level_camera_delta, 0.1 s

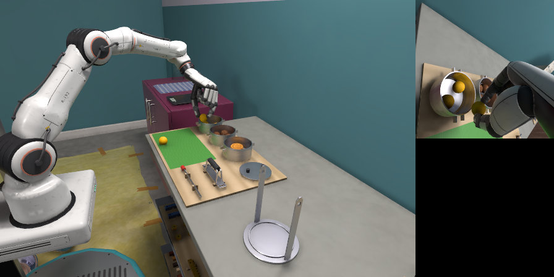R -16 402 1039, -6 94 -34, 96 -3 -27, 13, tips 21 42 176, 22 88 178, 10 63 92, -14 60 81, -31 59 74. Base. Camera 508, 0 45 89, 100 0 0

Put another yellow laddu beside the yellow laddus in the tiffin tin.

R515502517500508499487t500505499i501495499m500500500r499500500l500500500
